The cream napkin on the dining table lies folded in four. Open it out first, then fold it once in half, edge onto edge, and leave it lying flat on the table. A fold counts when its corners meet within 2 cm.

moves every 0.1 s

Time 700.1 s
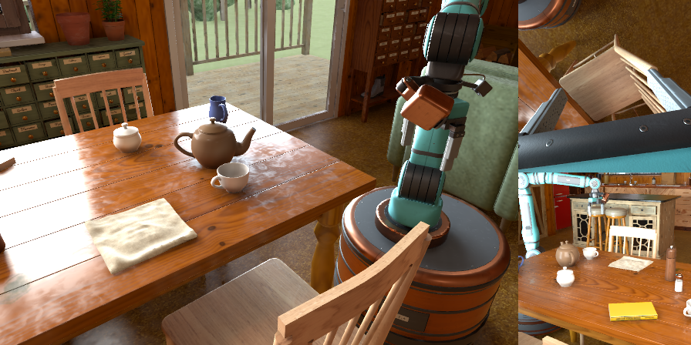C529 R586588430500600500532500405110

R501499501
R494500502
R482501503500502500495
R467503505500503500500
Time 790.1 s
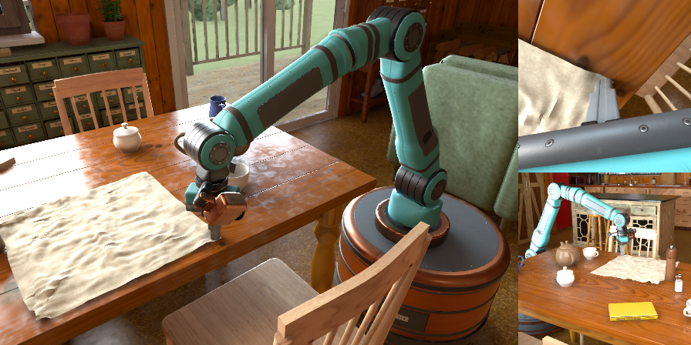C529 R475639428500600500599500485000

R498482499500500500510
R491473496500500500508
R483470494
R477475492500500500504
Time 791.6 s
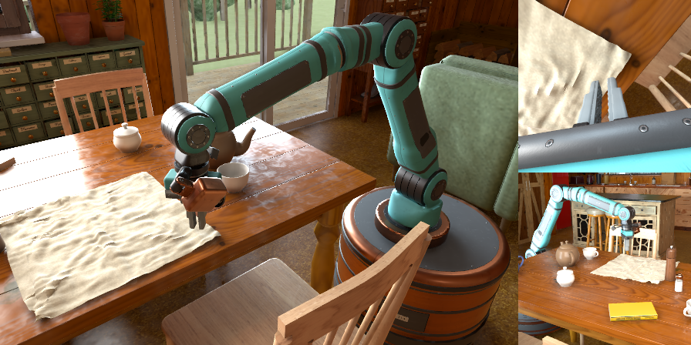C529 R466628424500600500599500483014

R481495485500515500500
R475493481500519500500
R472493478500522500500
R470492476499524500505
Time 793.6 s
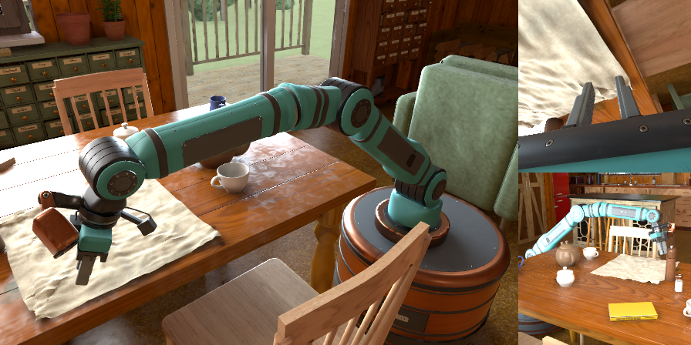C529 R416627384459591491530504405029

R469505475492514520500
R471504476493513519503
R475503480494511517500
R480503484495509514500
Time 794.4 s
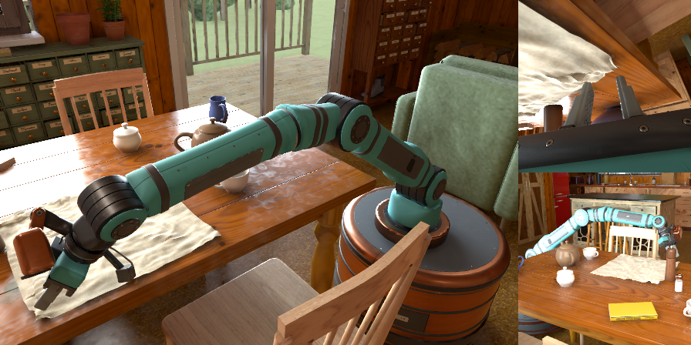C529 R404630375436577493511500401032

hold
R500499498500496501500
R499501496500492501496
R499503493500486500500
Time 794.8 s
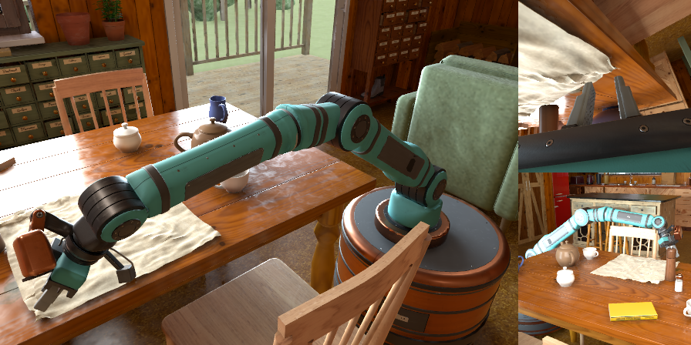C529 R404630374436576490516500401028

R498504490500482500500
R499506489500479500500
R499508489500480500500
R500513492500485500500
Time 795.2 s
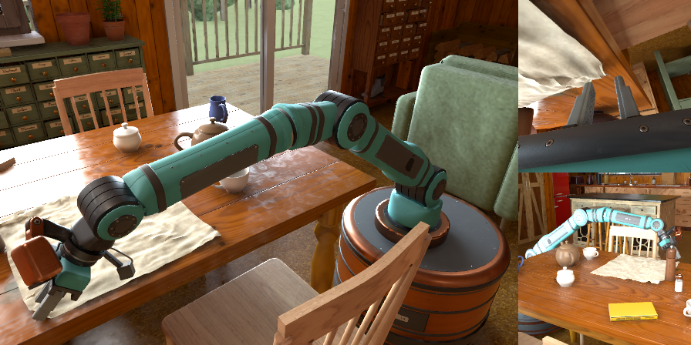C529 R403633370440577477536501407028

R500517495499491500497
R500515497499496500497
hold
hold
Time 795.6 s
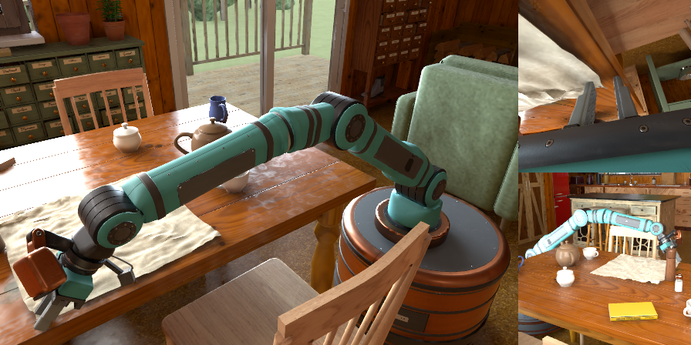C529 R403637369441576473541500409025

R501499501500500500487
hold
R500498501500500500488
hold
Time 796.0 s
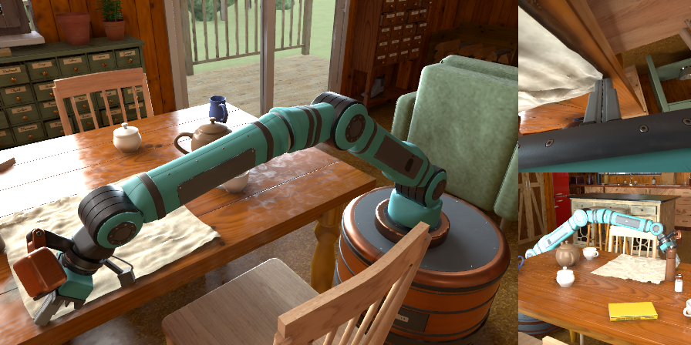C529 R403637369441576473541500409000

hold
hold
R501498502
hold
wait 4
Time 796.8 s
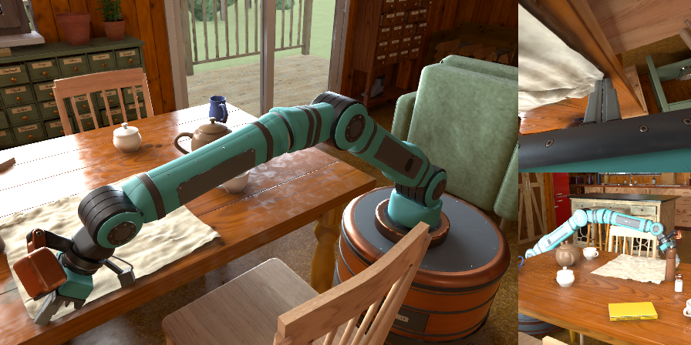C529 R403638369441576473541500409000

R502494502499500498500
R503490504498500495500
R504484506496500492500
R504481507495500490500
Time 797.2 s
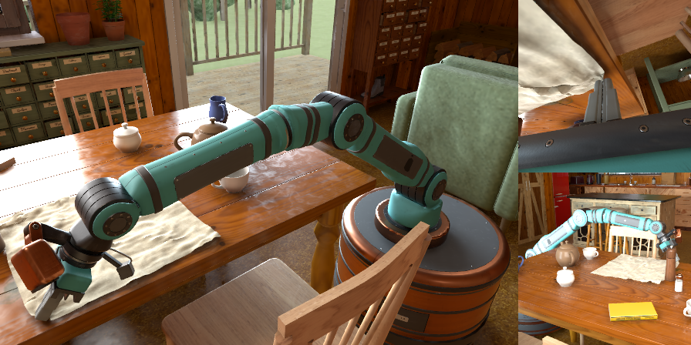C529 R404636370444578472541497409000

R505480507495499490500
R505483506495499492500
R504487504
R502492503498500497500
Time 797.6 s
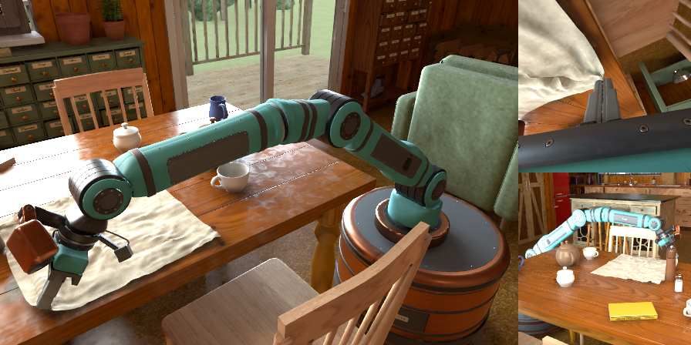C529 R405630371452581467541488410000

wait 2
R501498501
hold
R501497501
R503493505499503498500
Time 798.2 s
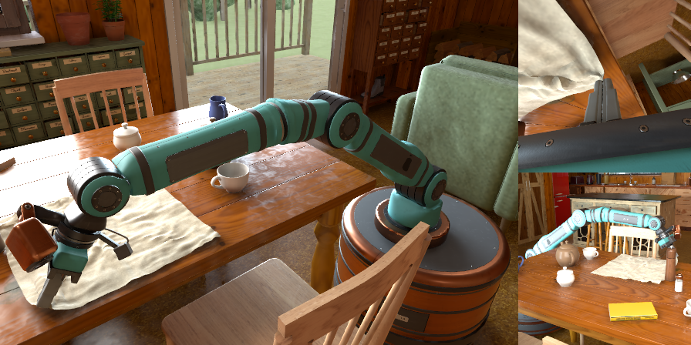C529 R405630371453582467541487410000

R507488508498507496500
R512480513497512492500
R516474517497516490500
R518469519496518488500
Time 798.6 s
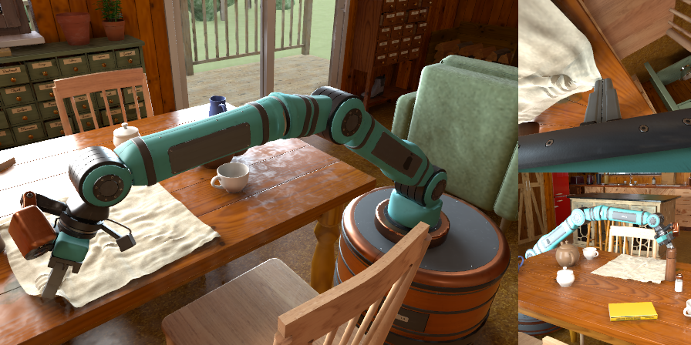C529 R408626374456584470530482406000

R519468521496520487500
R520468521495520487500
R522470522496521487500
R523472522496521487500
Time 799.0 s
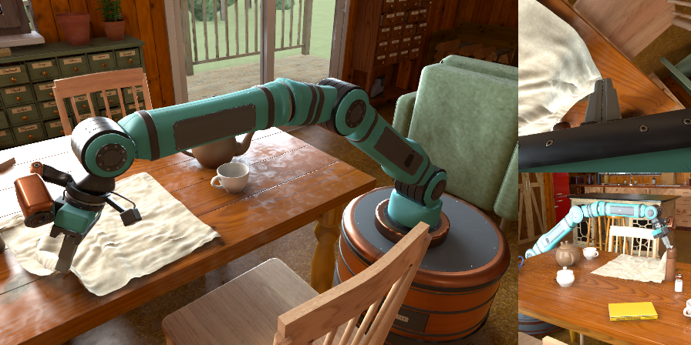C529 R414616381462589474506475403000

R524474522497521487500
R523479521499521487500
R522482521501521487500
R522484521502521487500
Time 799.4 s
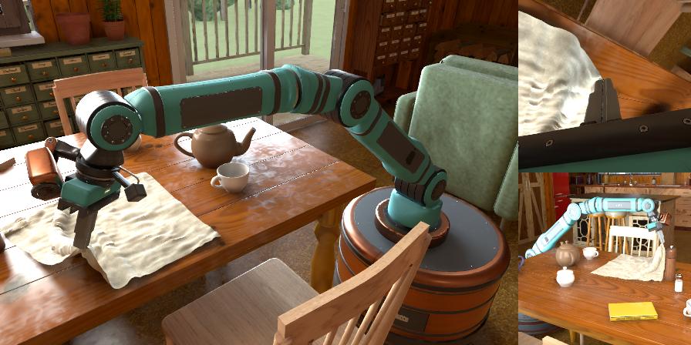C529 R421609387469593480480473406000

R523486521502522487500
R524487521503522487500
R525489521503522487500
R525491521503521487500
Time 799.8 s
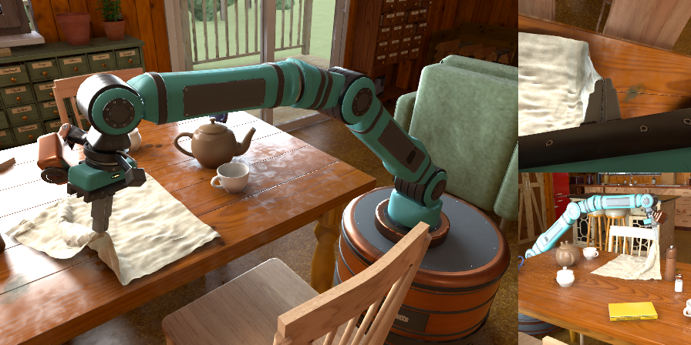C529 R428606393479597489455480413000

R525493522502521487500
R526494522502522488500
R526496522502523490500
R527498522502523492500
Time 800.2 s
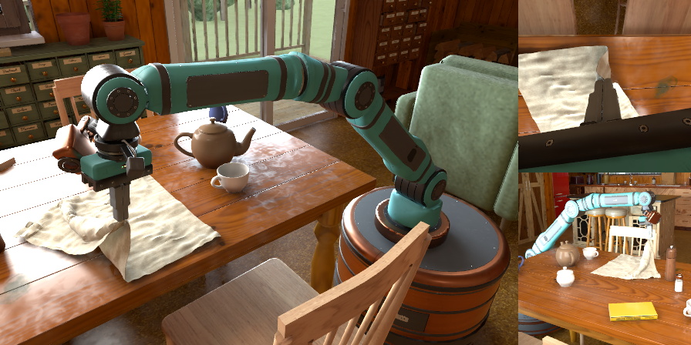C529 R435604399489599494436488424000

R528500522502524494500
R528502523501524495500
R528505523501525496500
R528508523501525496500
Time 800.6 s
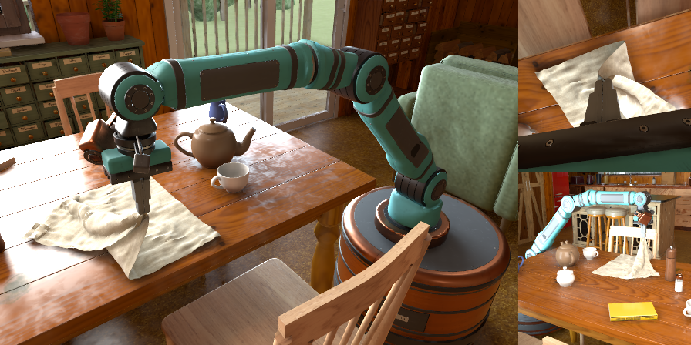C529 R445605406495600497416494447000

R528509523501525496500
R528511522501524497500
R527513522501524497500
R527515521501525498500
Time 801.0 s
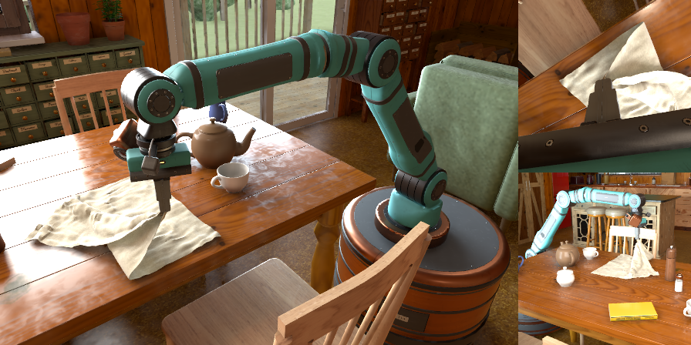C529 R454609413498600499404498471000

R526518521501525498500
R526520521501525499500
R525523520500525499500
R524525520500525500500
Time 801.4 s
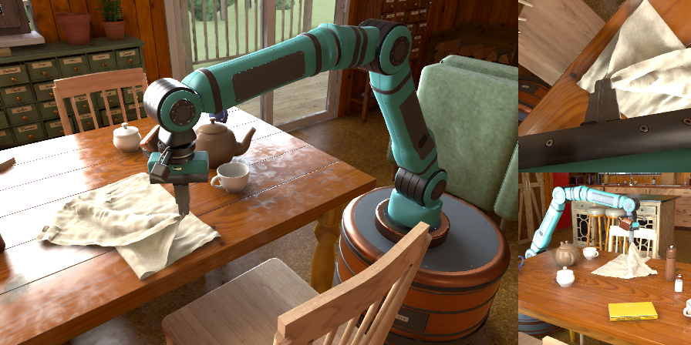C529 R462616419499600500400499498000

R524527519500525500500
R523531519500525500500
R523534518500524500500
R520534516500521499500
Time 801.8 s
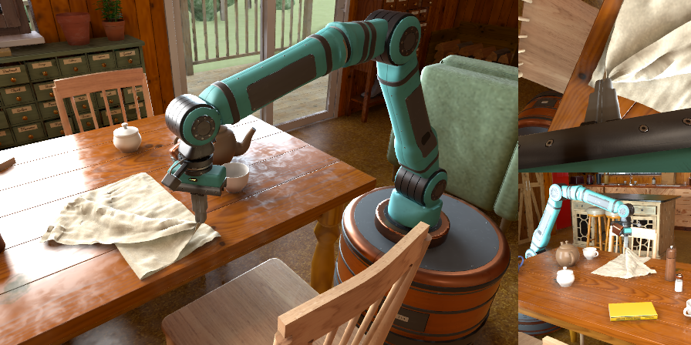C529 R469626425499600500403499525000

R517531513500517499500
R511521509500511500500
hold
hold
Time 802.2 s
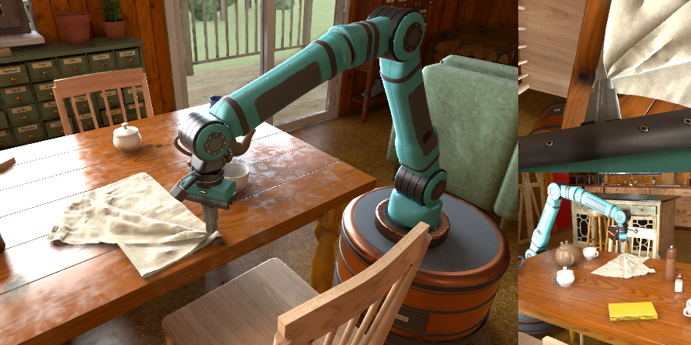C529 R473634428500600500408500539000

hold
hold
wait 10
R505503502500501499500
R509508502500501499524
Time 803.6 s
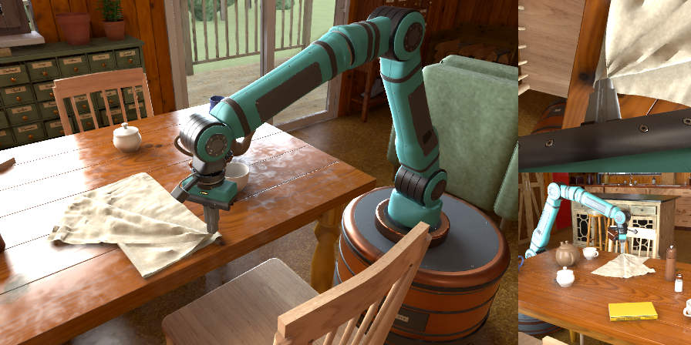C529 R474635428500600500408500540000

R509508502
hold
R503501501
hold
hold
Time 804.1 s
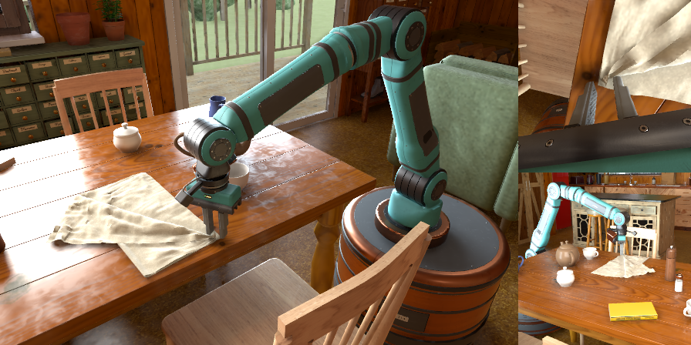C529 R476637428501600500409500540024

R500497501
R499488501
R497478500499499500500
R491473499499494500500
R485473498500488500500
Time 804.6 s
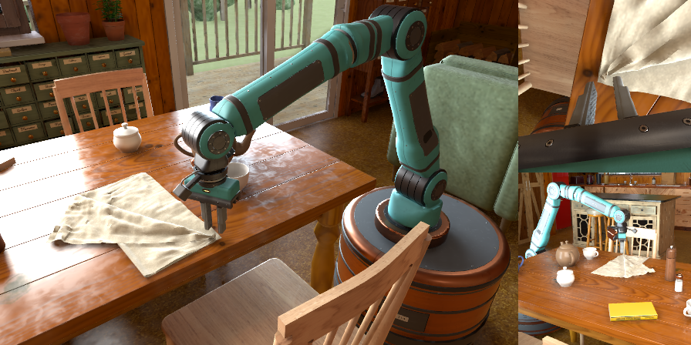C529 R475632428501600500408501539024

R477478497500483500500
R472482496500479500503
R468485496500477500500
R467486495500476500500
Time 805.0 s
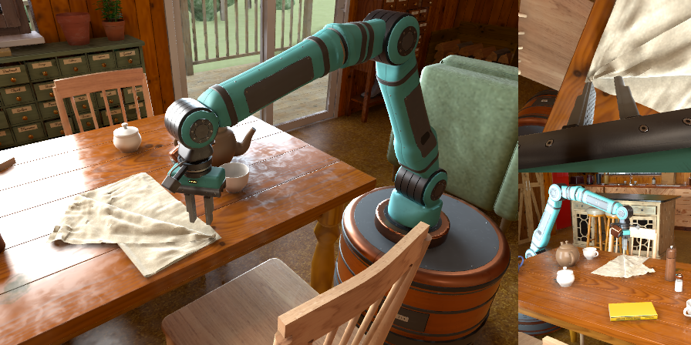C529 R466626427501600500402501519027

R466486495500476500500
R466487495500476501500
R466489496500476501500
R466491497500476502500
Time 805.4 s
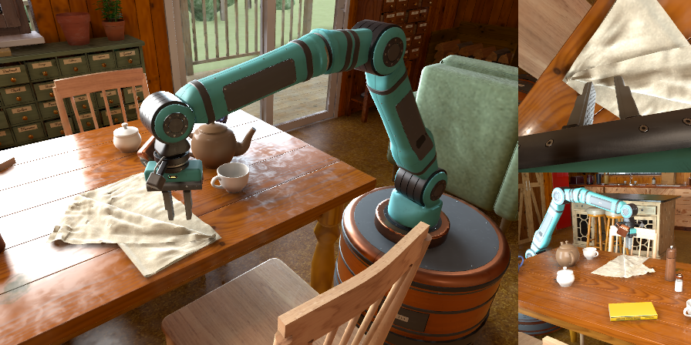C529 R455622425500600501400500492027

R466494499500476503500
R465497500501477505503
R465499500501477506500
R466501500501477506500
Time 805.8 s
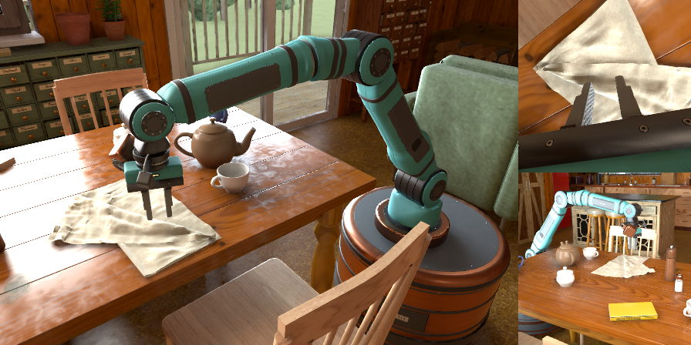C529 R444622424496600501406497467030

R466502500501477507500
R465502501501477507500
R465502501502477507500
R465502501502477507500
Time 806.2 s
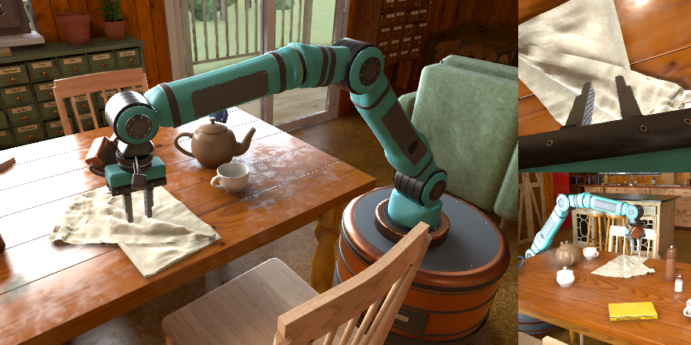C529 R433623424489599501418492444030

R465502501501477507500
R465503501501477507500
R465502501501477507500
R466502500502477507500
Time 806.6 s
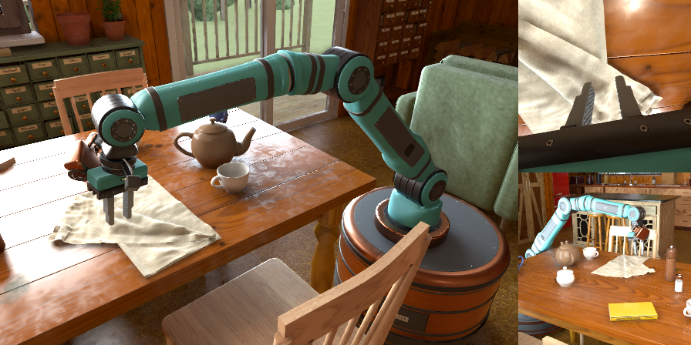C529 R422624424482598499436488424030

R466502500501477507500
R466502500501477507500
R465502501501477507500
R465502500501477507500
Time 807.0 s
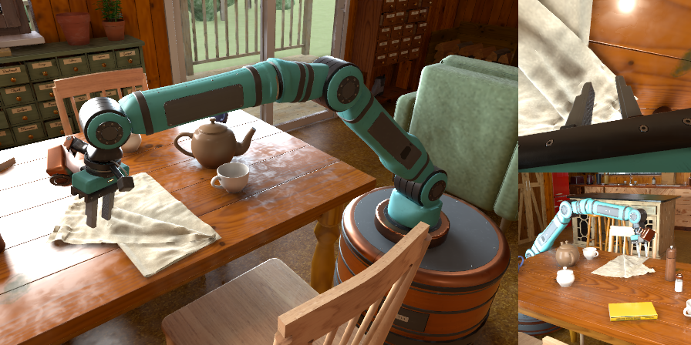C529 R411625424476597495458485410030

R466502500502477507500
R466502499501477507500
R467502499501477507500
R468502500501478506500
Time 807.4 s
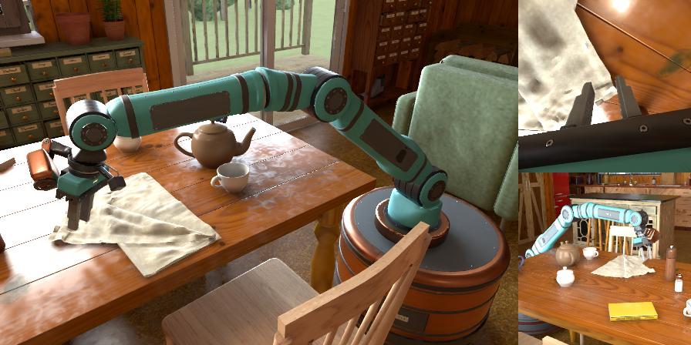C529 R399626424470595490483485403030

R472501501501481506500
R477501500501485505500
R486500500500490503500
R493499500
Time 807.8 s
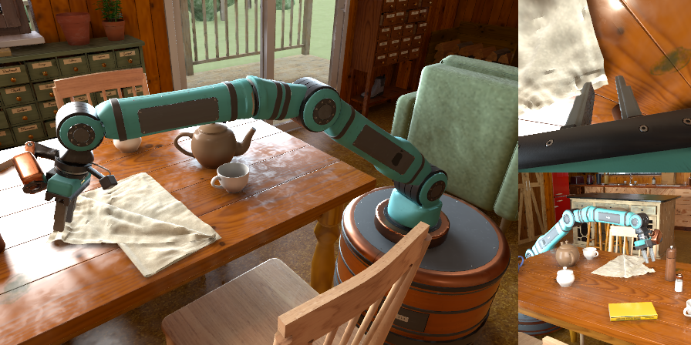C529 R391627424468594486502486401030

R498498501500498501500
hold
hold
hold
R499500501501502502500
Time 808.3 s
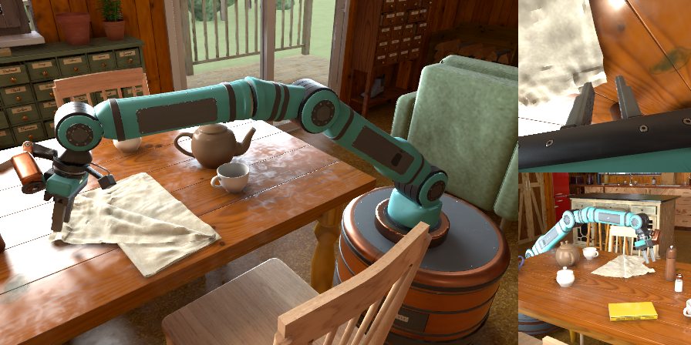C529 R391627424467593485504486401030

R496502502503504505500
R492505504505507508500
R490507505507509511500
R488508506508511513500
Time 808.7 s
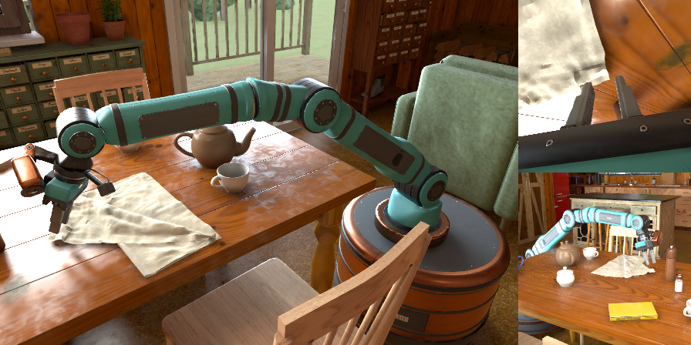C529 R388629424460591492499491400030

R488509506509512515500
R489512506508511514500
R491515505506509511500
R494518503504506507500
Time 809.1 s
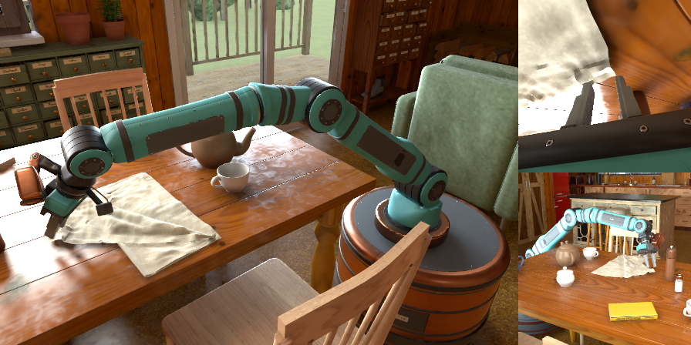C529 R385632426448586504489498401030

R496518502502503504500
R498513501
hold
hold
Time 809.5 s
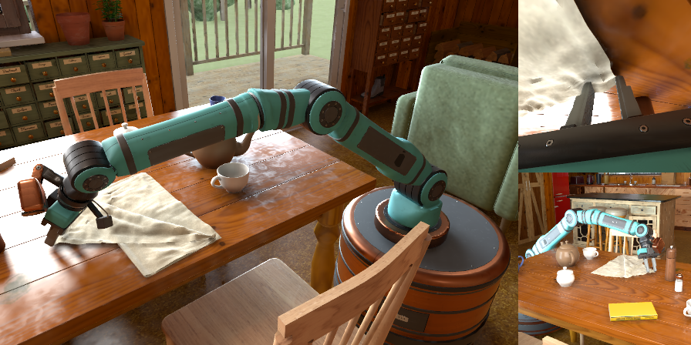C529 R383638426445583508485500401030

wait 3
R501500501
hold
R501501501500500500490
R501501501500500500490
